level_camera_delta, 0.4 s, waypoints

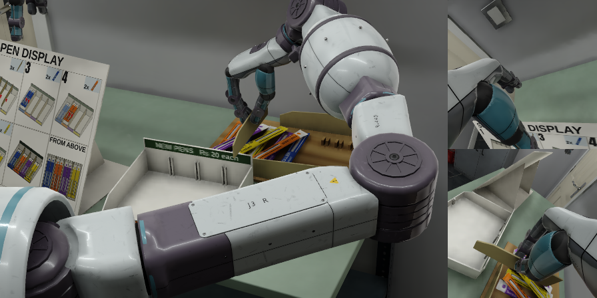R 16 707 1299, -5 100 2, -91 -5 40, 0, tips 22 48 153, 30 66 154, 6 67 155. L -421 531 1416, 0 100 0, -9 0 -100, 119, tips 22 14 152, 30 -130 154, 6 -130 154. Base. Camera 852, -3 52 86, 100 5 0

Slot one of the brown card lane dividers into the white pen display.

R359500441500497502501t502516494i500490495m500495497 L500500500 B500500500
